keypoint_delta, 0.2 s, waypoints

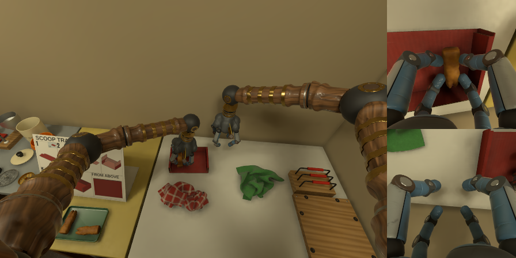R 159 727 622, 0 100 0, -71 0 71, 63, tips 0 -41 179, 41 0 179, 0 42 179, -40 0 178. L -71 834 575, -21 98 0, -70 -15 -70, 42, tips 0 32 179, 31 -3 178, 2 -30 178, -31 3 178. Base. Camera 864, 0 72 69, 100 0 0

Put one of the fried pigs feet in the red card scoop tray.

R500500500503500497497500503t500500500i500500500m500500500r500500500 L500498500497499497503501504t500502500i502501500m500498500r498499500 B500500500
